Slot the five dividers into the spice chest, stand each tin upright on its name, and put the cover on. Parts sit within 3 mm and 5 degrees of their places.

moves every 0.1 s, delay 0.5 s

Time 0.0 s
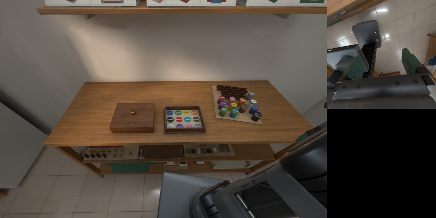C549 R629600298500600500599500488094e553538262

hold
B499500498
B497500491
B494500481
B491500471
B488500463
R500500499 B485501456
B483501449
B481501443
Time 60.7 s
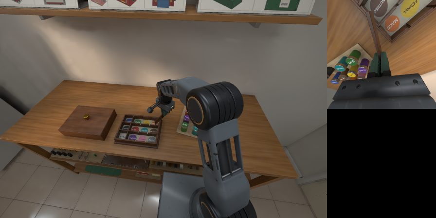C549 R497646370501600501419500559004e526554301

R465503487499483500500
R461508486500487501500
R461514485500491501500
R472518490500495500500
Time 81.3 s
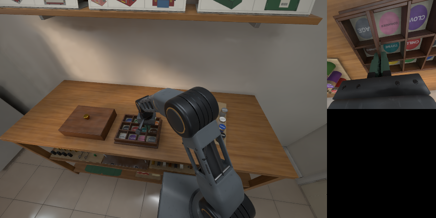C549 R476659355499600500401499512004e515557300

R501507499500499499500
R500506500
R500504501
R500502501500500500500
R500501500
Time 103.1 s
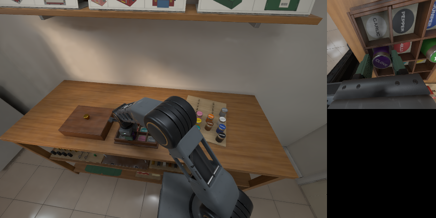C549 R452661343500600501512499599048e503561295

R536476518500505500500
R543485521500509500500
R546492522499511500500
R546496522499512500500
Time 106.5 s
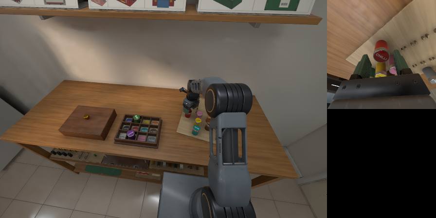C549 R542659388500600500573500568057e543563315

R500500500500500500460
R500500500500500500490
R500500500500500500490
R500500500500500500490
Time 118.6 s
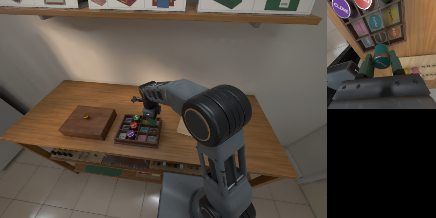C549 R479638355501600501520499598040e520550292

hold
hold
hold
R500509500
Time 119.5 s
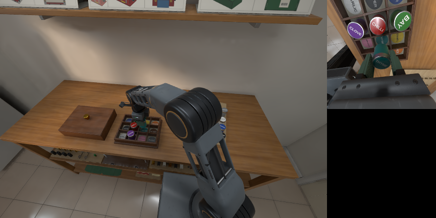C549 R468645356500600500513500599040e514555296

R500512500
R501509500500500500510
R500505500500500500508
hold
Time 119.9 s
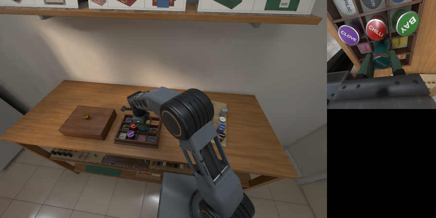C549 R468655356501600500513500599040e511559300

hold
hold
hold
hold
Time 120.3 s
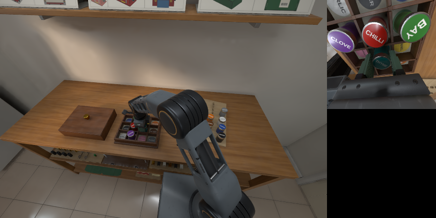C549 R468661356501600500513500599041e510560301

hold
R501488500
R503476500500500500509
R515469502500501500500
R529469504500504500500
R536477505500510500500
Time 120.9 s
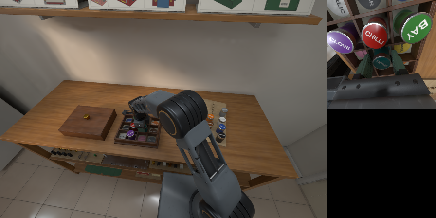C549 R468661356501600500513500599048e510560301

R537487504500515500500
R537493504500518500500
R538496505500518500500
R537497505500518500500
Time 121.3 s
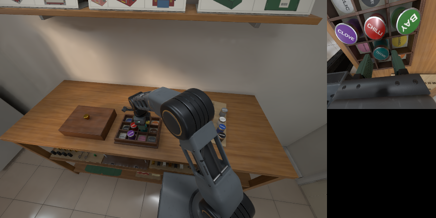C549 R473650357501600500514500599048e517554297

R536499505500518500500
R537500505500518500500
R538500505500518500500
R537500505500518500500
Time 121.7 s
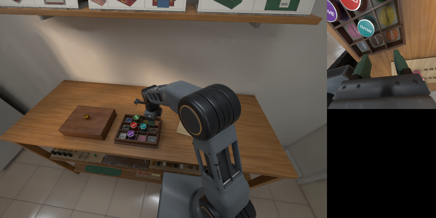C549 R489644359500600500537499593057e525549294

R536501504500518499500
R536501505500518499500
R537501505500518500500
R537501505500518500500
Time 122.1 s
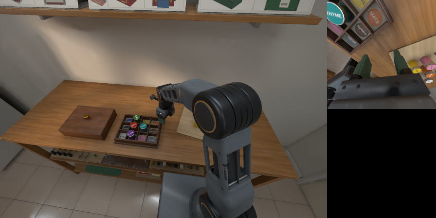C549 R506644361500600500561500579057e532547293

R536501504500517500500
R537502504500518500500
R538503505500518500500
R539507506500515499500
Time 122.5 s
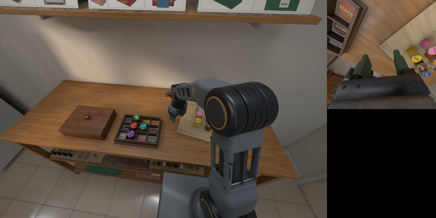C549 R522644363500600500580500559057e537547294

R539512506500511499500
R529517504
R516519502500501500500
R505512501
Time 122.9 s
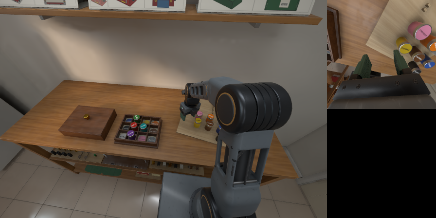C549 R539645365500600500594500535057e543547295

R501504500
hold
hold
hold
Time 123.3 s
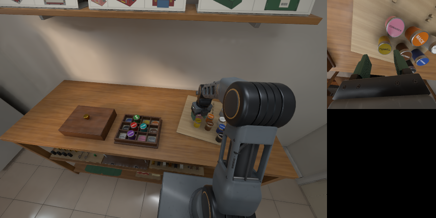C549 R554652367500600500597500522057e548550300

R500490498500500500523
R501479495
R502469491
R502463489
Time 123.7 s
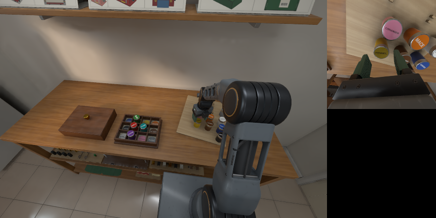C549 R554653367500600500597500522057e548550300

R502460489
R503461489
R502469492
R501478495
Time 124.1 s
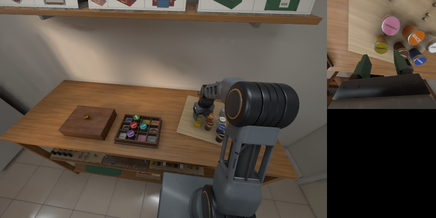C549 R554645365500600500597500522061e548547295

R501489497
hold
hold
hold
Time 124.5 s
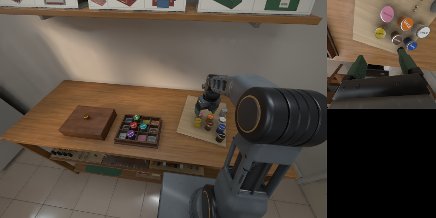C549 R555629361500600500597500522080e547542284

hold
R499503503500500500477
R498509507
R498524511
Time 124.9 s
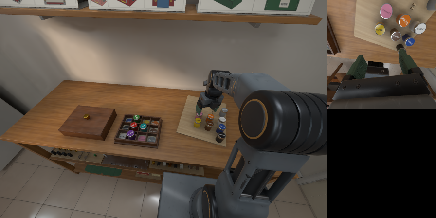C549 R556626360500600500597500522080e547542282

R498539514
R497546513
R497545510
R499536506
R500526503
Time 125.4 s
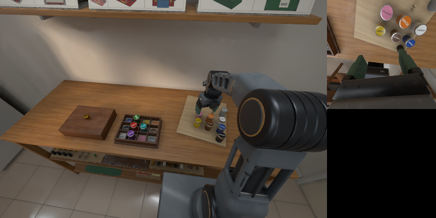C549 R555629362500600500597500522080e547543286

R500513500
R500504499
hold
hold
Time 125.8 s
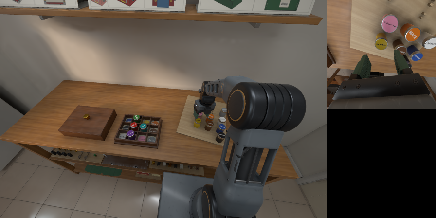C549 R554649367500600499597500522057e548549299

hold
R501491497500500500523
R501480495
R502469492
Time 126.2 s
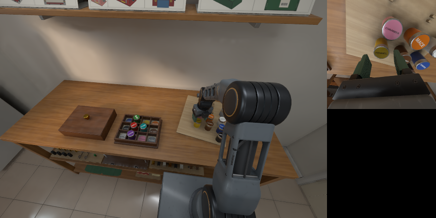C549 R554654367500600500597500522057e548550300

R502462490
R502459488
R502461489
R502469492
R502478495
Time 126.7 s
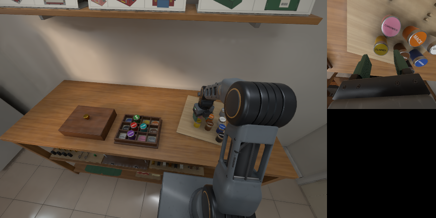C549 R554648366500600500597500522057e548547295

R501489497
hold
hold
hold
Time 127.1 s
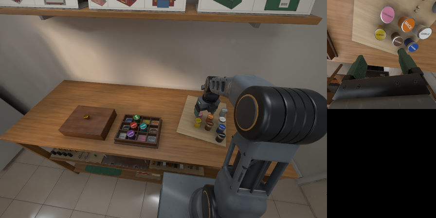C549 R555630361500600500597500522080e547542284

hold
R499503503500500500477
R499509507
R498524512
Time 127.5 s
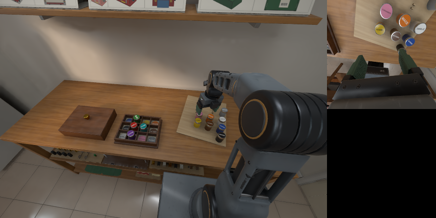C549 R556626360500600500597500522080e547542282

R497538514
R497546513
R497544510
R498536506
R500526502
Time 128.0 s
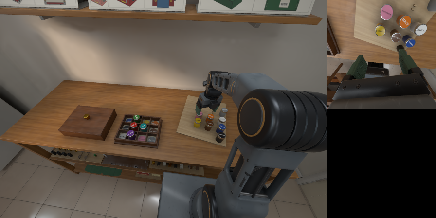C549 R555629362500600500597500522080e547543287

R500514500
hold
hold
hold
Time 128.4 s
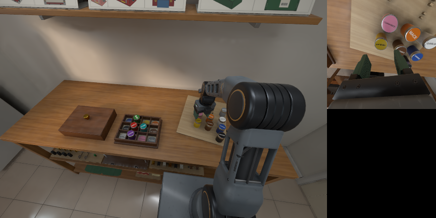C549 R554648367500600499597500522057e548549298

hold
R501507501
R500514502
R500515502
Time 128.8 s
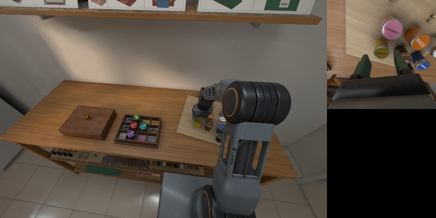C549 R554654367500600500597500522057e548550300

R500513500501501500460
R500510500501501500460
R500508500500500500460
R500505500
hold
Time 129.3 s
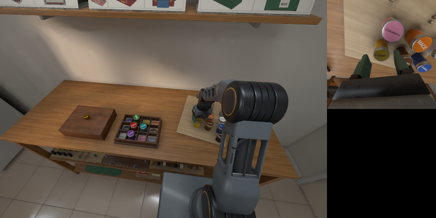C549 R554658368500600500597500522057e548552303

R500500500500500500460
R500499500500500500490
R500499500500500500490
R500500500500500500490
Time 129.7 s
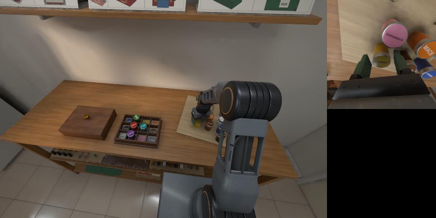C549 R554662368500600500598500522052e548554305

R500500500
hold
hold
hold
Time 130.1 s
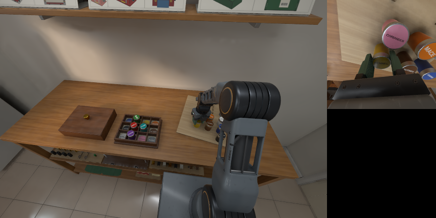C549 R554662368500600500598500522040e548554305

hold
R499488500
R496476500
R486467500500498500500
R476464501500496500500
R469469501500491500500
R466478501500485500500
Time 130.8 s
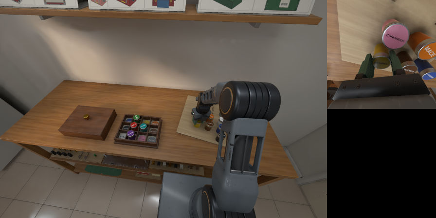C549 R554660368500600500598500522040e548553304

R465485501500482500500
R465489501500482500500
R465491501500482501500
R465493502500482501500
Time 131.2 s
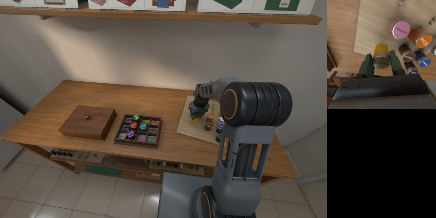C549 R544646368500600501596499529040e544548297

R465495501499482500500
R464496501500482500500
R464497501500482500500
R464498502500483500500
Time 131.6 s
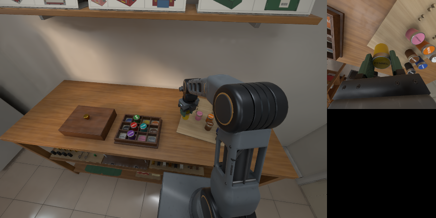C549 R527640368500600501582500557040e539547295

R464498502500483501500
R464498501500482501500
R464498501500482500500
R464498501500482500500
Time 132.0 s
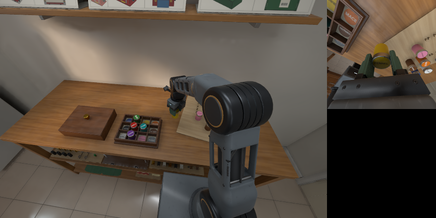C549 R511638369501600500563499577040e533548296

R464499501500482500500
R464500501500483501500
R461504502500485501500
R460509502500489500500
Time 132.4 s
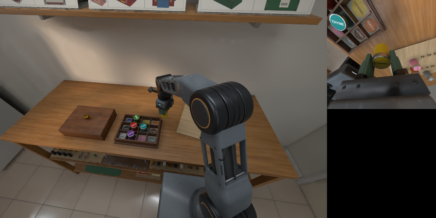C549 R496637369500600500543500590040e527551298

R470515501500494500500
R484517501
R494511500
hold
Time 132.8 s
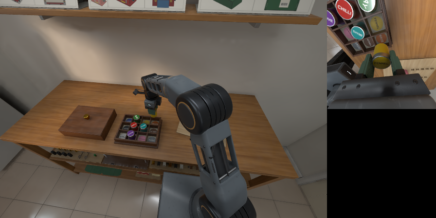C549 R479638370500600500518500598040e519556301

hold
hold
hold
hold
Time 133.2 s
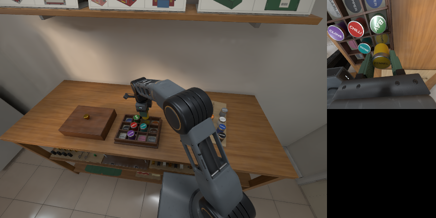C549 R470644370500600500513500599040e514561304

R500509501
R500519502
R500525502
R500525502
R500522501
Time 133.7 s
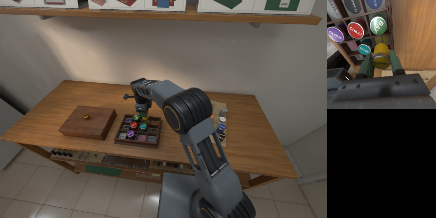C549 R471644370500600500513500599040e514561304

R500518500
R500513500
R500509500500500500510
R500505500500500500508
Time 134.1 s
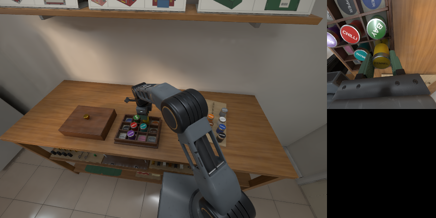C549 R470655371500600500513500599040e512565307

hold
hold
hold
hold
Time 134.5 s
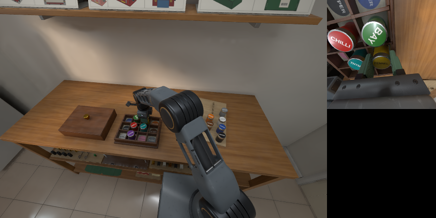C549 R470661371500600500513500599040e511567309

hold
hold
R500488500
R503476500500500500509
